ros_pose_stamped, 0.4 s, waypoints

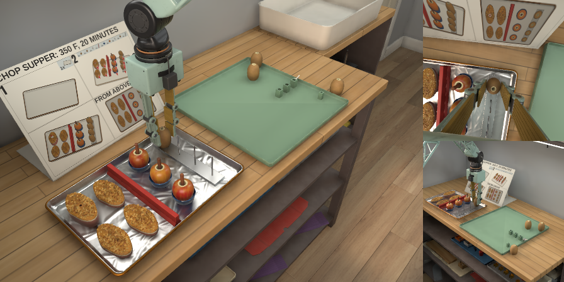R 892 329 61, 0 0 -100, 5 -100 0, 44. Camera 211 810 728, 54 -53 -65, -71 -71 -1
pose: {position: {x: 0.8925, y: 0.3285, z: 0.0613}, orientation: {x: -1.000, y: -0.027, z: -0.001, w: 0.001}}
gripper: {position: 0.0436}

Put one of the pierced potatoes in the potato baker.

pose: {position: {x: 0.8926, y: 0.3285, z: 0.0608}, orientation: {x: -1.000, y: -0.027, z: 0.000, w: 0.001}}
gripper: {position: 0.0579}
